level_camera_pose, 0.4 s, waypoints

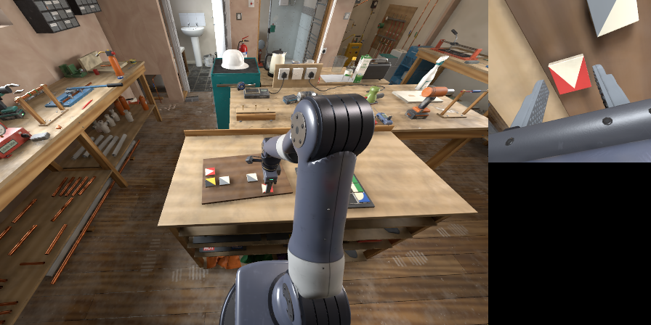R 103 621 456, 0 100 1, -5 -1 100, 58. Base. Camera 674, 0 72 69, 100 0 0
R526655364500600501495499600058 B500500500

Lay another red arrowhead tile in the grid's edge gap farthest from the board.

R528659364
